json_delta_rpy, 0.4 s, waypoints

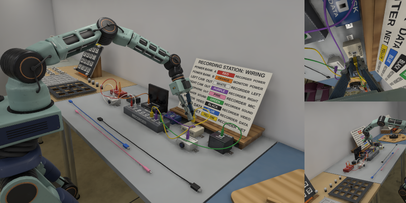R 665 -228 87, 0 -55 -83, 100 1 -1, 14. Base. Camera -103 -822 533, 61 70 -37, 76 -64 3

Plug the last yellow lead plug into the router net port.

{"arm": {"position": {"x": 1.2, "y": -1.1, "z": -9.6}, "rotation": {"roll": 0.3, "pitch": -0.4, "yaw": 0.0}, "grip": 0.00}, "base": {"forward": 0.0, "left": 0.1, "turn_left": 0.0}}
